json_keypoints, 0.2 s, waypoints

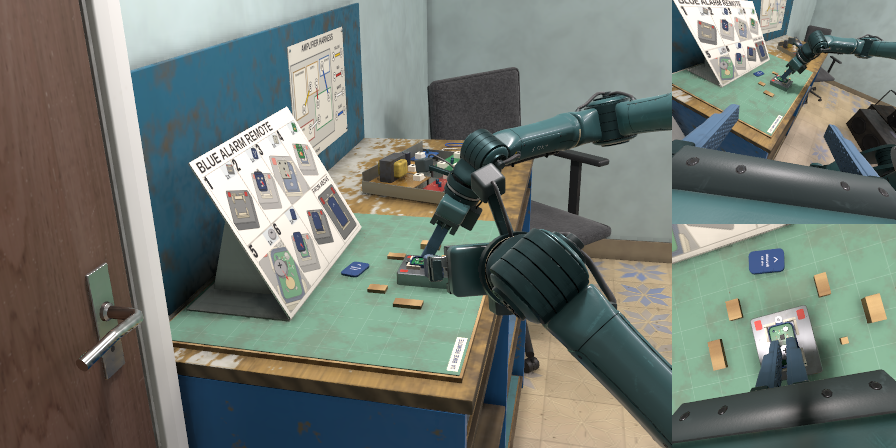R 500 -351 63, 43 -11 -89, -24 -97 0, 8. L 446 111 249, 12 -93 -34, -99 -13 2, 110. Base. Camera 516 854 578, 12 -93 -35, -99 -10 -6
{"right": {"points": [447.9, -337.7, 170.6, 503.3, -337.1, 63.2, 496.5, -364.3, 63.2]}, "left": {"points": [432.2, 223.0, 290.2, 382.0, 102.7, 250.0, 510.9, 119.8, 248.1]}, "base": [0.0, 0.0, 0.000]}

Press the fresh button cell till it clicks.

{"right": {"points": [447.8, -337.7, 166.6, 503.4, -336.6, 59.3, 496.4, -364.8, 59.2]}, "base": [-0.1, 0.1, 0.000]}
